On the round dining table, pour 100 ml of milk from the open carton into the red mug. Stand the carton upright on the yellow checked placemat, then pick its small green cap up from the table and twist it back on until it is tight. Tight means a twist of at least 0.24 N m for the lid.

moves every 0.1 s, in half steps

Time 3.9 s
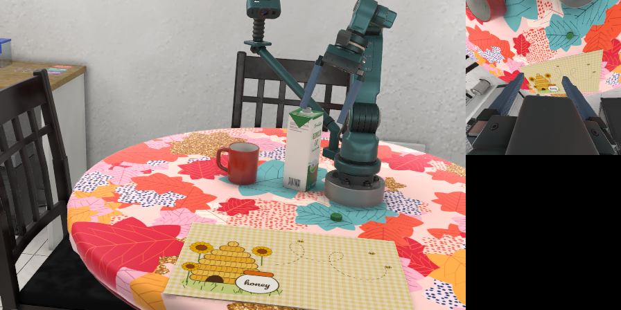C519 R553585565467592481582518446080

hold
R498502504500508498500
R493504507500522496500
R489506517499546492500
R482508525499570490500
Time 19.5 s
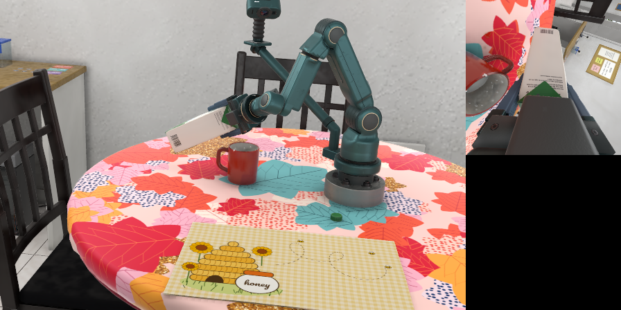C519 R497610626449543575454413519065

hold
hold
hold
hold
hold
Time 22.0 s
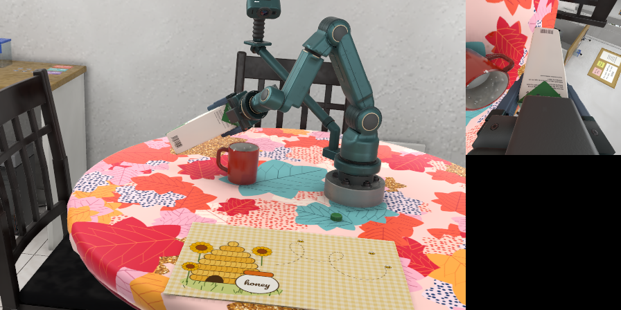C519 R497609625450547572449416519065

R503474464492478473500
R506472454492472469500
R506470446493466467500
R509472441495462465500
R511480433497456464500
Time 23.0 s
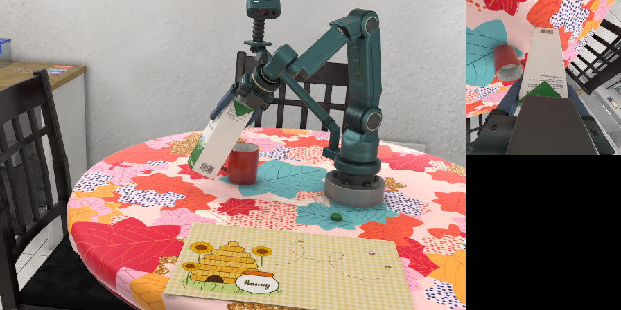C519 R502603600450577541413454481065

R532506404515434469500
R534504404516432473500
R538504405518432475500
R540504407520430480500
R544504407522430482500
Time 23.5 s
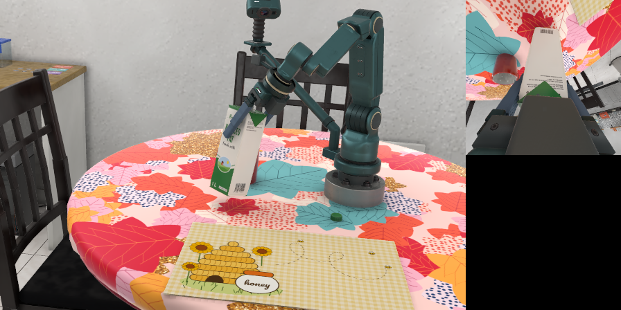C519 R510605578452584525429479433065

R546502407521428486500
R550502408519428487500
R552502408519426491500
R554502408517426493500
R556502408514426497500
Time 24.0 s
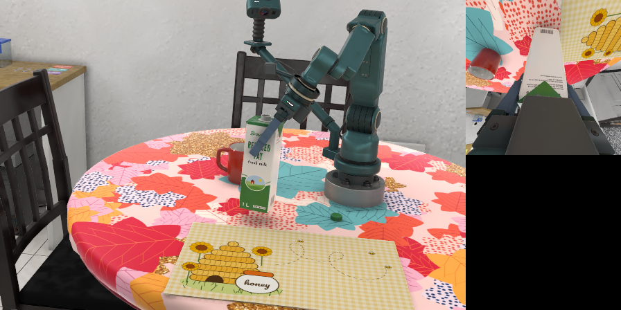C519 R521605558450586511472496404065

R560502409510426499500
R561502411506426500500
R563500413504426500500
R563500419502428500500
R564500423502430500500
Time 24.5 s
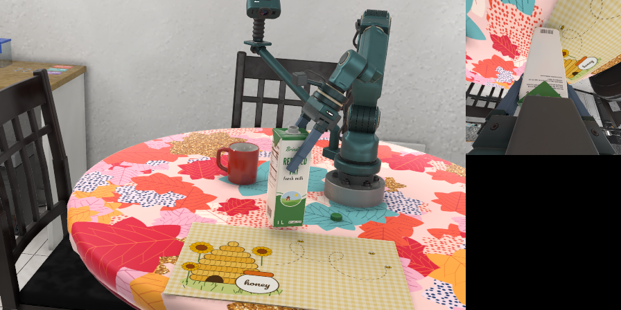C519 R534606539451586488525501403065

R564504429500434500500
R555518440500442500500
R544532453500456500500
R526538472502472500500
R515532487
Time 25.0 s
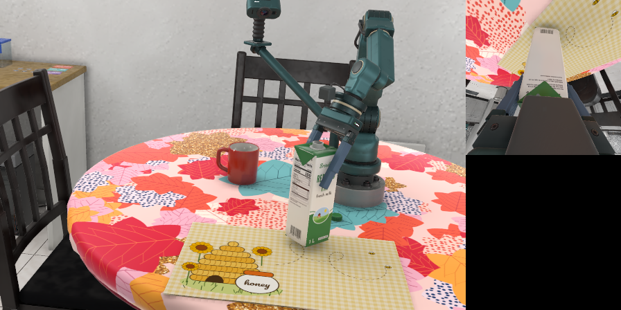C519 R545610527459586470560501420065

R506520496
R502508500
hold
hold
R500498502498500500500
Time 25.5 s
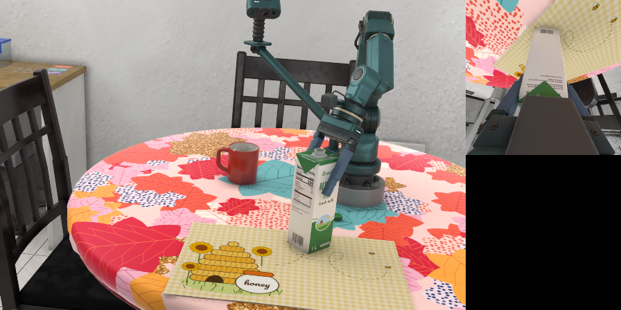C519 R545613526460586470561501421065

hold
hold
R500498500500500498500
R500500500500500498515
hold
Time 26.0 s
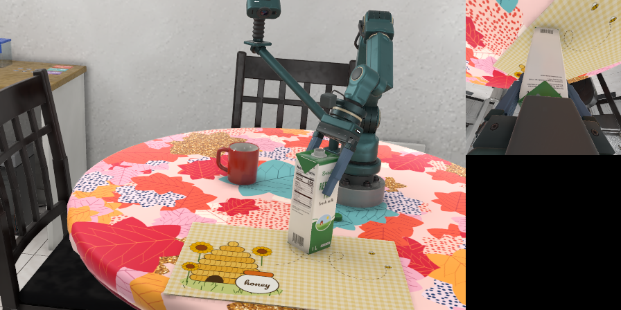C519 R545613526460586469561500421080

hold
hold
hold
R502494502
R506486504
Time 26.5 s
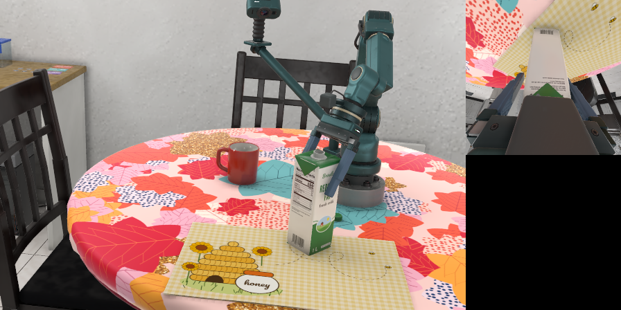C519 R545613527460587469561500421080

R513472509
R519458514
R526444520
R532434525
R532432525
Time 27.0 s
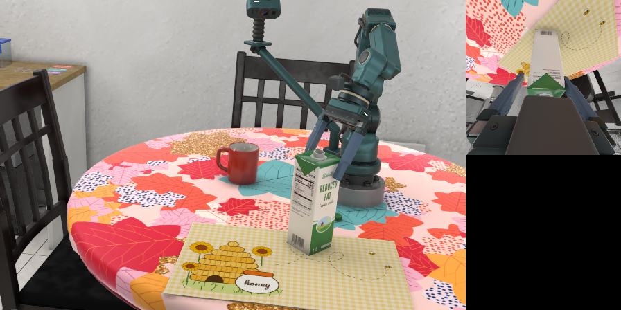C519 R549603530460586469561500421080

R530438523
R523452518
R517466513
R509480507
hold
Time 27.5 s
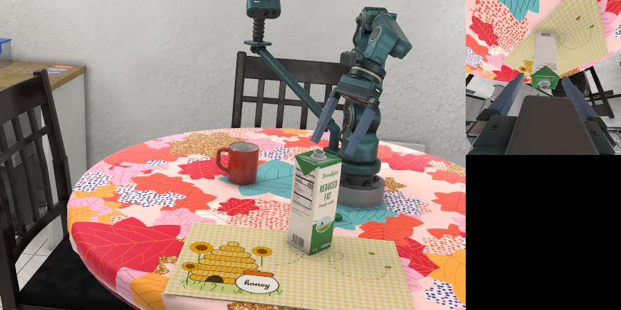C519 R554593534460586469561500421080

hold
R500500500
hold
hold
hold
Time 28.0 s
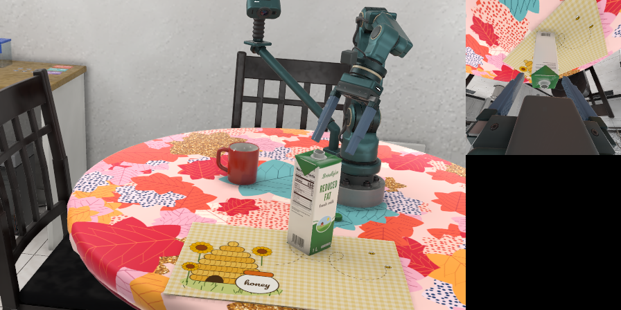C519 R554593534460587469561500421080

hold
hold
hold
hold
hold
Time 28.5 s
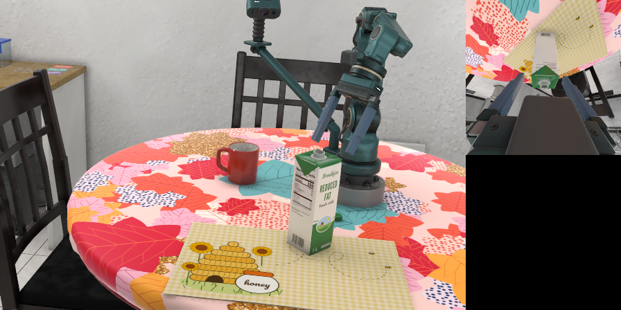C519 R554593534460587469561500421080

hold
R509508509499506490466
R518518522496512478500
R531534541491526459500
R536548557490540445500
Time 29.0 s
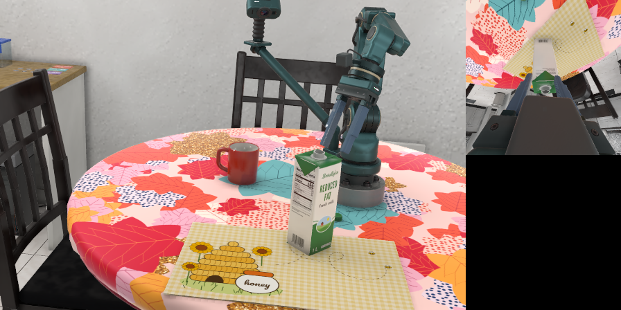C519 R557596537468590470556492417046

R530562575493562433500
R521572588500580428500
R510582595508592426500
R504588597514598427500
R507592589516598427500
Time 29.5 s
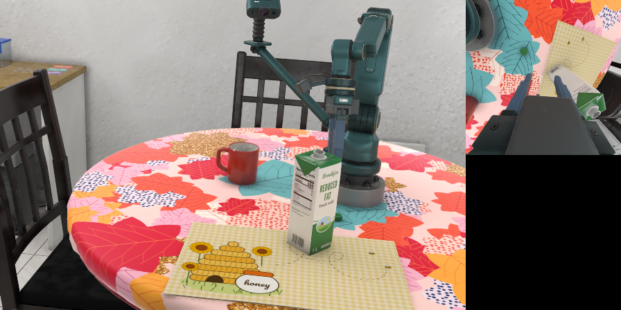C519 R561611555502597478494478403046

R512592577514596427500
R518584554505584432500
R520574532497572444500
R515556513491556461500
R510542503490540475500
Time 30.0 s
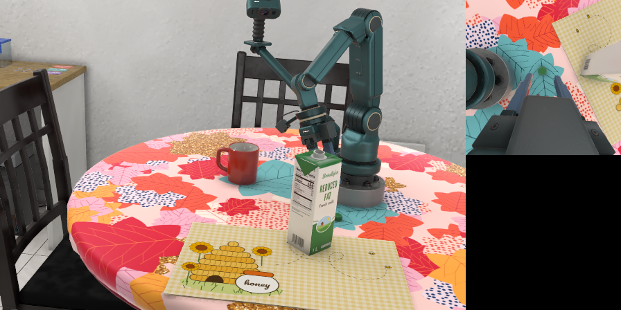C519 R564629566533589470435498424046

hold
R502510498496510496500
hold
hold
hold
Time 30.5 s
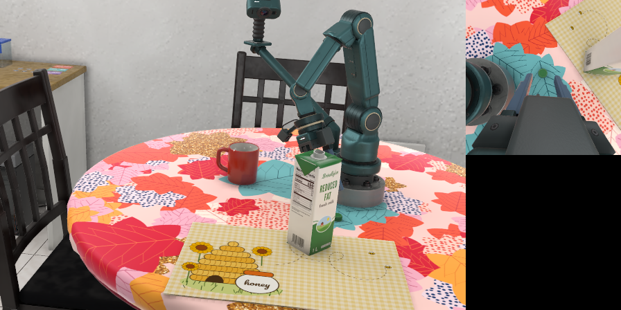C519 R565631565534587463427499431046

R502506500
R504512496
R507522493
R509530489
R511538487
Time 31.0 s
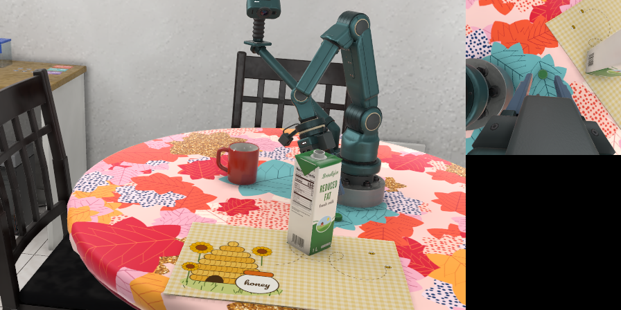C519 R566635564534587463427500431046

R513544485
R513542487
R511538489
R509528493
R506520495
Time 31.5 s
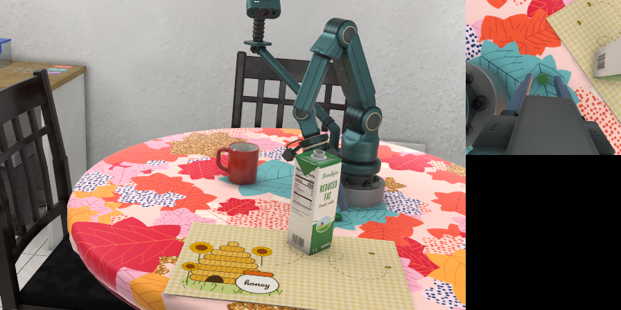C519 R568643562534587463427500431046

hold
R500506498
R500502500
hold
hold
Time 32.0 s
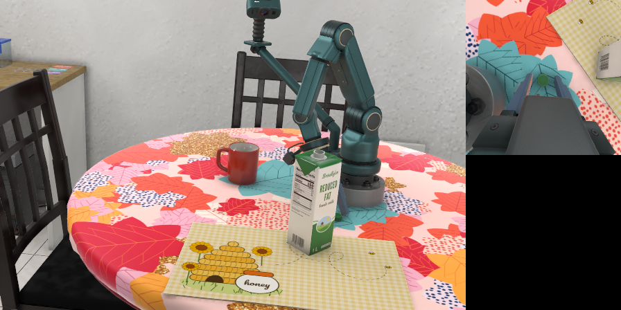C519 R569644561534587463427499431046

R500500500502500500460
R500500500502500500460
R500500500500500500460
R500500500500500500490
R500500500500500500490
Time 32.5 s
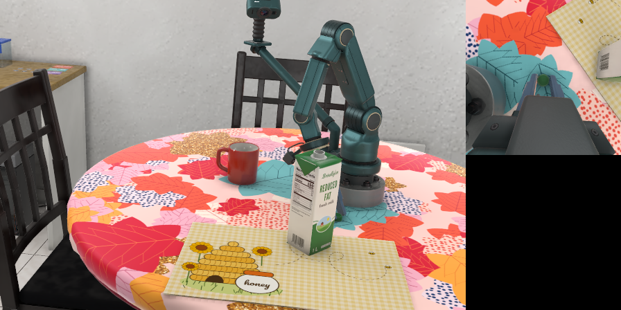C519 R569644561534587464427500431026

R500500500500500500490
hold
hold
hold
hold
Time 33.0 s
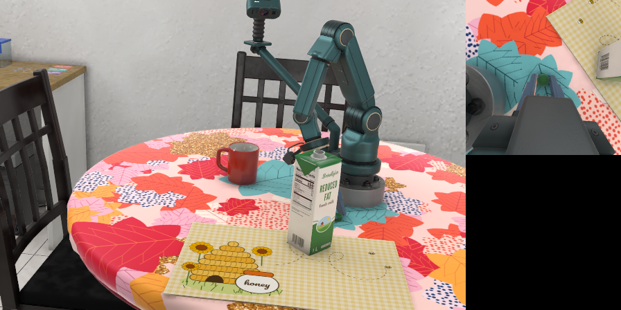C519 R569644561534587464427500431026

hold
R500486500
R500470498500500498500
R497446488497500486500
R492424477496502474500
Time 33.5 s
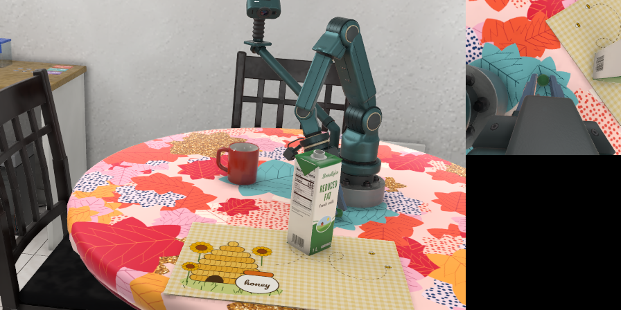C519 R569640561536586463427501431026

R476400476500504470500
R461384481504506474500
R445378482505508486500
R436378479502512498500
R430380466493514509500
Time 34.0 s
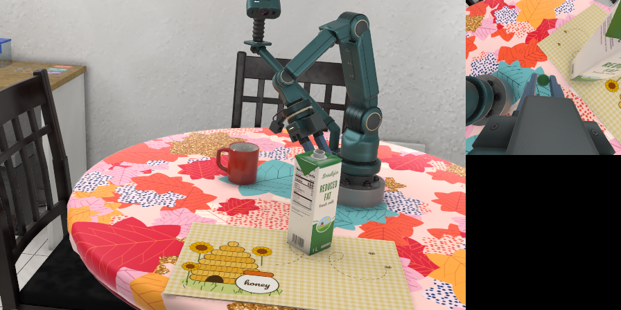C519 R560617556546581463425512435026

R429380454485514517500
R433384438476512522500
R440386425470508522500
R451394410468502518500
R464406399469496508500
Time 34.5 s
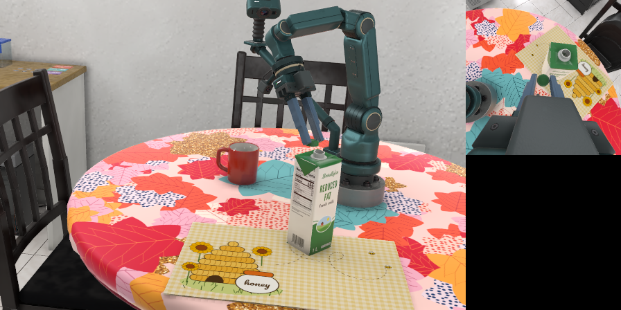C519 R546593544532579448420493440026

R484442400483488493500
R503478412496482480500
R513510437506480476500
R517522461510484479500
R511520483509490487500
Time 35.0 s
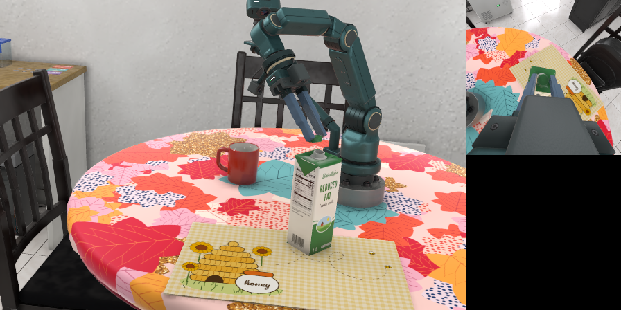C519 R546588527545574450427499432026

hold
hold
hold
hold
R500504500
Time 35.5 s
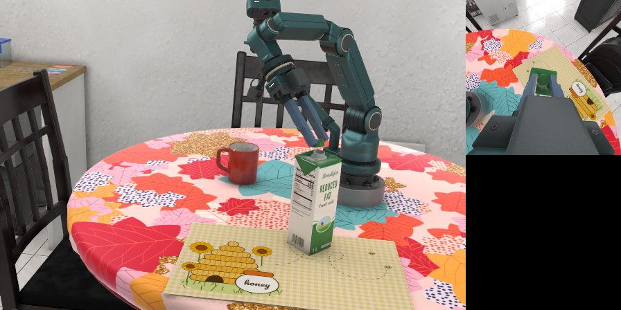C519 R547589526548573452428502431026

R500508500
R500512500
R500514500
R502510498
R504506494
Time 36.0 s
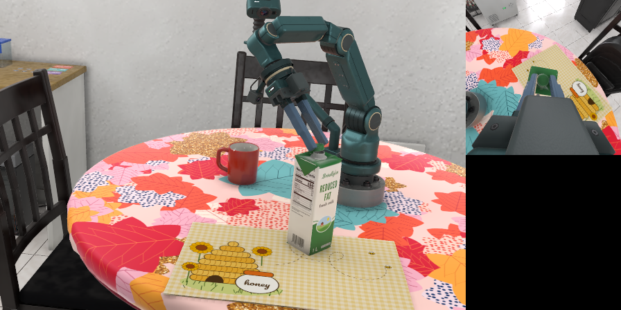C519 R547591526548573452428502431026

R507502493
R507502491504500502500
R507502493511500511500
R504504496519500518500
R502506498522500522500
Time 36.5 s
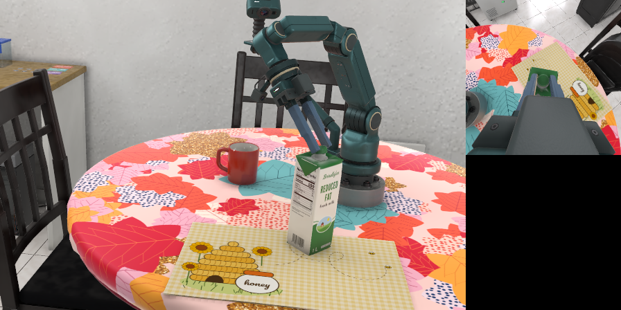C519 R548592525545578456428503431026

R500506500522500522500
R498506500518500520500
R498506502515500515500
R498508504
R498508504
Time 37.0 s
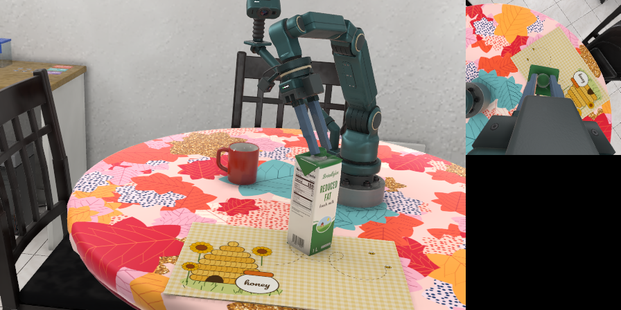C519 R548593525534588467428502431026

hold
hold
hold
R498506500502512502500
R498506500502526502500
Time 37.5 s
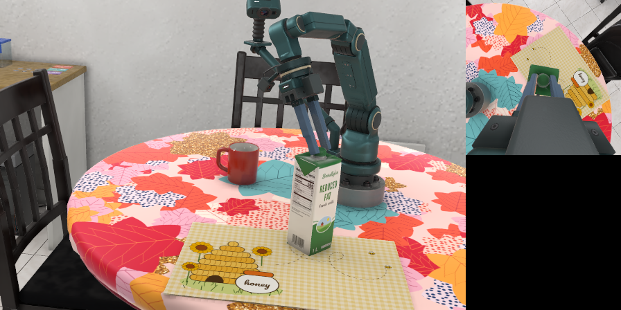C519 R548593525534588467427502432026

R498506500502550502500
R496508500502570504500
R496508500502584504500
R496508502502592504500
R496508502500590504500
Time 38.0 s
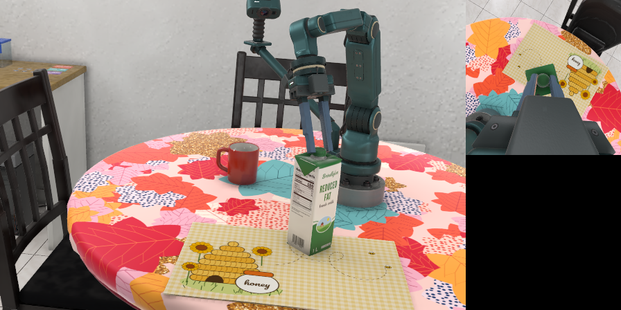C519 R547593525513589455403501474026

R496508502500586504500
R498508502500578504500
R498508502502572504500
R498508502502568504500
R498508502502566502500
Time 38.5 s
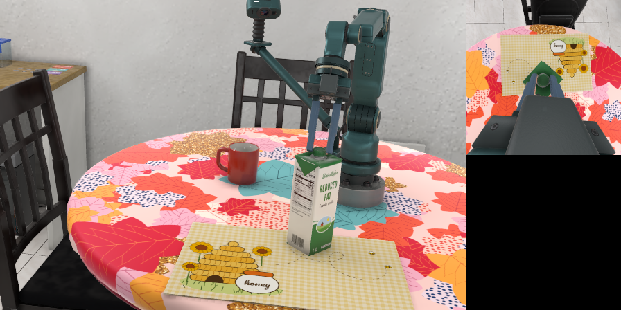C519 R547593525484588456405498530026

R498508502500568502500
R498508504500570502500
R498508504502574502500
R498508504502580502500
R498508504502586504500
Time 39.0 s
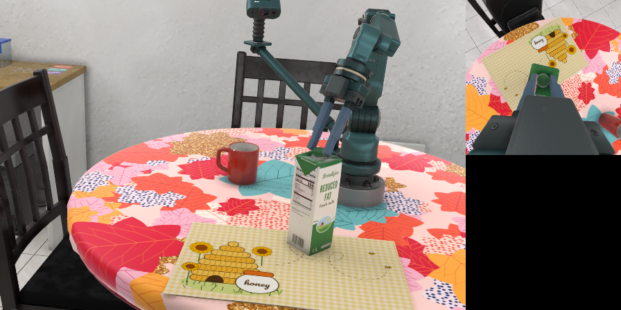C519 R546593525463588470432497573026

R498508506500592504500
R498508506500596504500
R500508506500598504500
R500506504500594504500
R502504504500588504500
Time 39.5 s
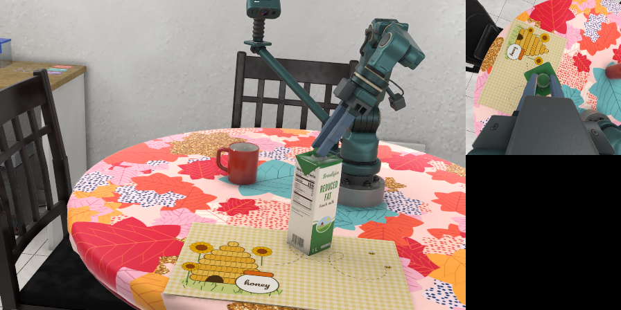C519 R546593526449586500494496600026

R500502504500570502500
R500502504500552502500
R500502502500530500500
hold
hold
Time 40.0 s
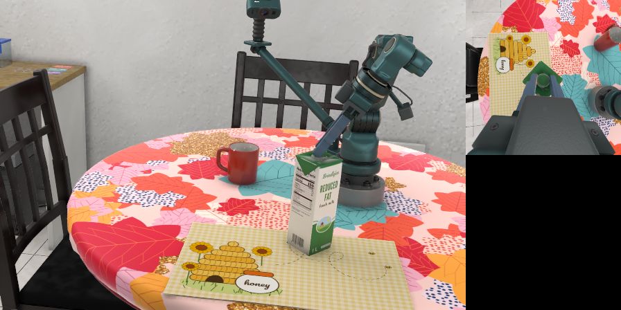C519 R546593526451586518529496596026

hold
hold
R500502500502500500516
hold
hold
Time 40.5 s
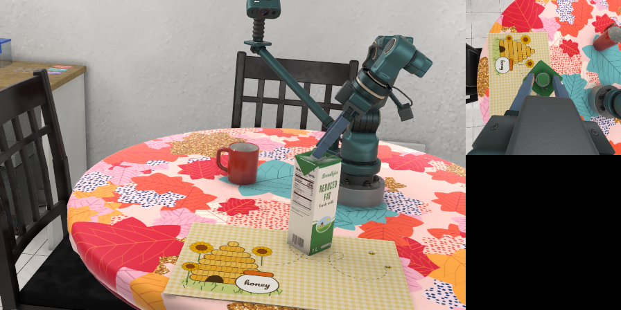C519 R546593526451585519529496596042

R500500502500500500500
R500498500500492500500
R500498500500474498500
R500498498500448498500
R498500496500420496500
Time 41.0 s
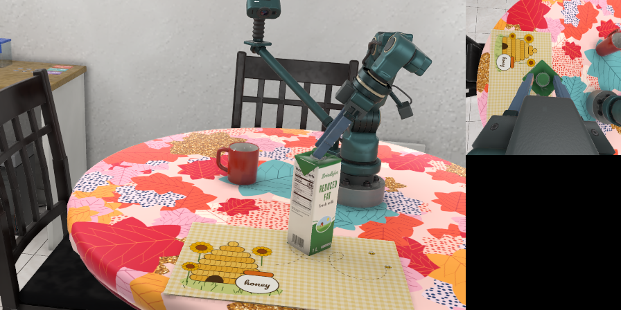C519 R546593526450586513517495598042

R498500496500396496500
R500500496500382494500
R502500496500380494500
R504500496500386494500
R504498496500398496500
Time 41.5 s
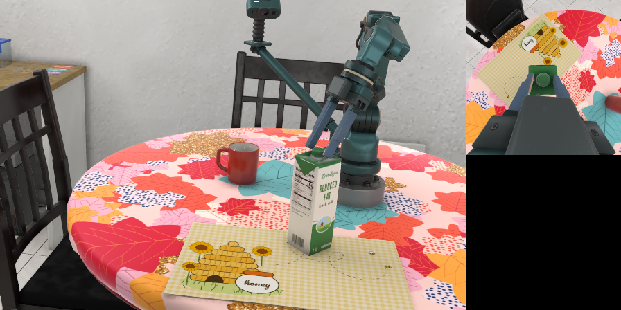C519 R546593526460588474440496580042

R502498496500408498500
R502498496500416498500
R502498496500420498500
R502498498500420498500
R504500498500418498500
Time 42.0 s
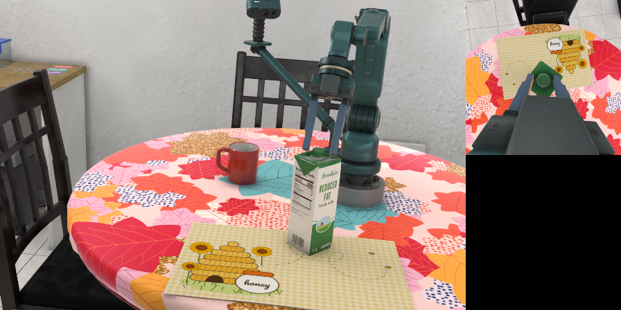C519 R547593525485589456405499530042

R504500498500410498500
R504500498500400498500
R504498500500390496500
R506498500500386496500
R506500502500394496500
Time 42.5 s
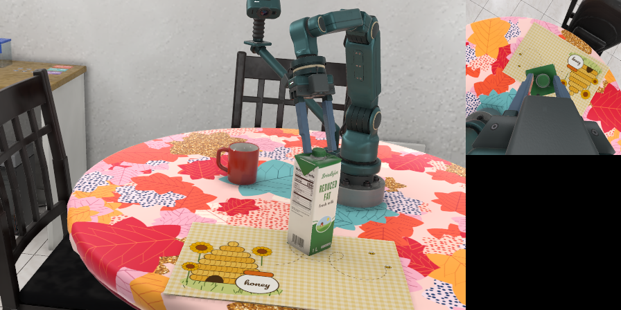C519 R548593525520589459409502460042

R504500502498414498500
R502500504498440498500
hold
R500500502500486500500
hold
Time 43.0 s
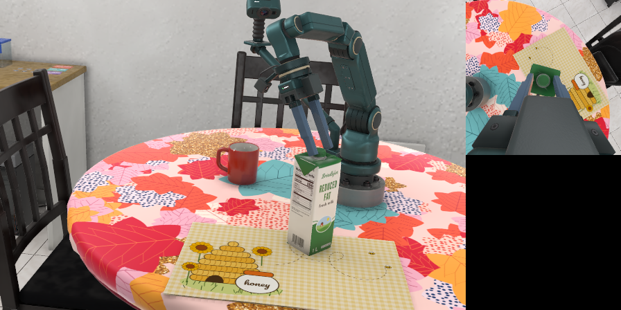C519 R548593526537588470433503425042

hold
hold
R500500498500502500460
R500500498500502500460
R500500500500500500460
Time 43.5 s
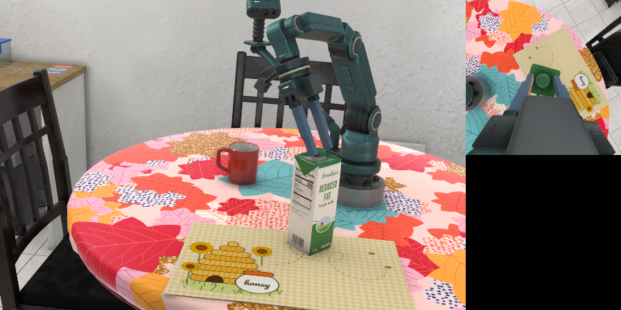C519 R548593525537588471434503425042

hold
hold
R500500500500500500463
hold
R500500500500508500500
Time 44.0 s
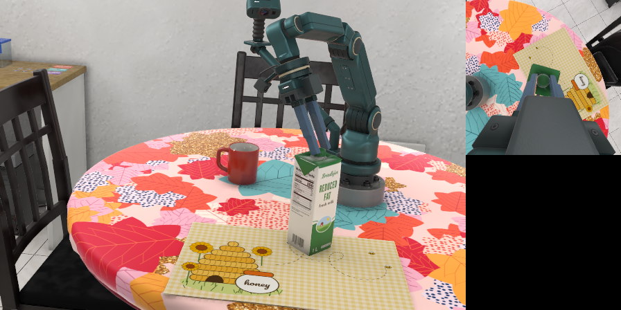C519 R548593525537588471434503425026

R500500498500518500500
R498500498500534502500
R498502498500548502500
R498504500500560502500
R498504500500566502500
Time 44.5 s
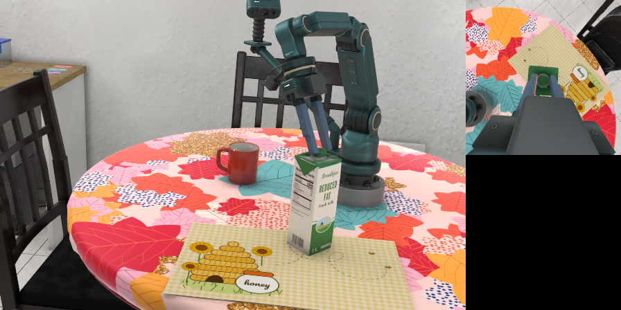C519 R548593525527589462417502444026

R498506500500570502500
R498508500500570504500
R498510500500570504500
R498512500500570502500
R496514500502570502500
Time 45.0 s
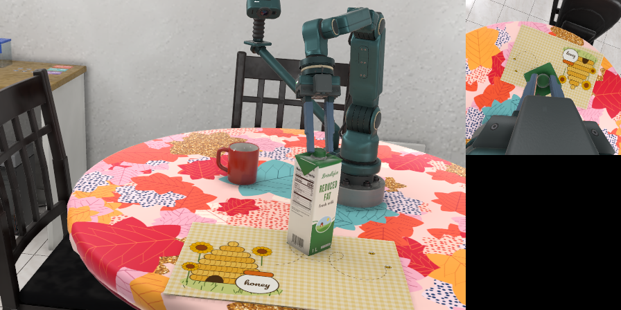C519 R547593525503589454400499492026

R498516500502570502500
R498516502502570502500
R498518502502568502500
R498518502502566502500
R498518502502566502500
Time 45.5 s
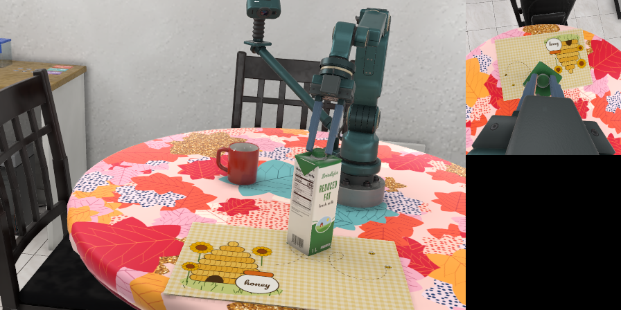C519 R547593525478588457409498542026

R500520502502568502500
R498520502502570502500
R498520502502572502500
R498520504502572500500
R500520504502572500500
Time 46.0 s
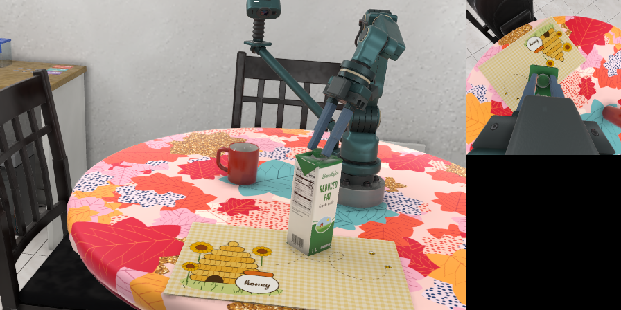C519 R546593525458587473441496580026

R500520504502572500500
R500522504502572500500
R500524504502572500500
R500526504502570500500
R500526504502566500500
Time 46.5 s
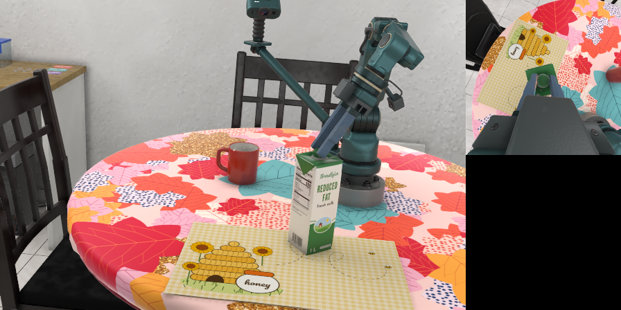C519 R546593526449586497488496599026

R500526502502556500500
R500524502502544498500
R500524502502528498500
hold
hold
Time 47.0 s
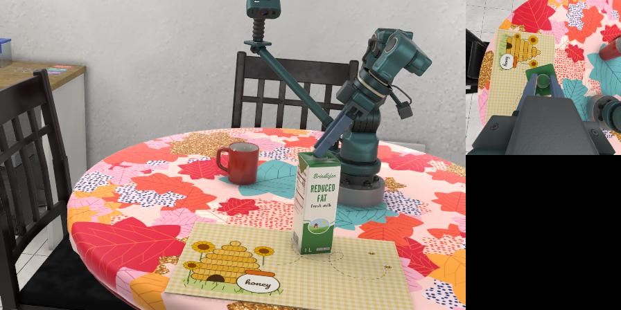C519 R546593526448585511516497599026

hold
R500528502502504496500
R500530504502508496500
R500530504502514496500
R502532504502518496500
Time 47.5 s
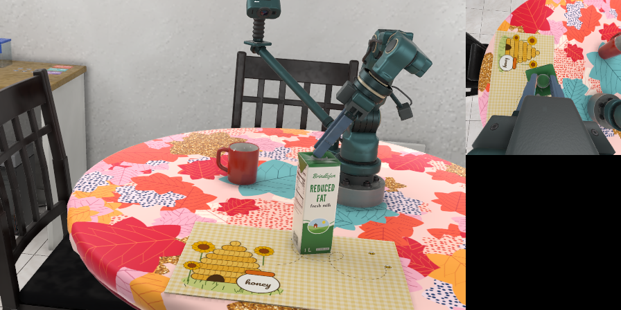C519 R546594526448585512519497598026

R502532502502524496500
R502532502502528496500
R502532502502530494500
R502532502502528494500
hold
